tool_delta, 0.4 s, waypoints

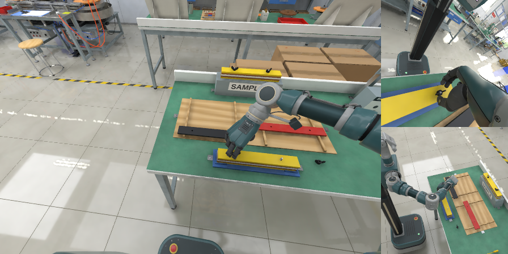R 172 499 288, -1 100 1, -75 0 -66, 29, tips 15 25 124, 23 69 125, 7 69 125, -10 40 66, -21 39 60. Base. Camera 572, 0 78 63, 100 0 0

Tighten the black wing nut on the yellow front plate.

R501499515500501485501t500500500i500500500m500500500r500500500l500500500 B500500500
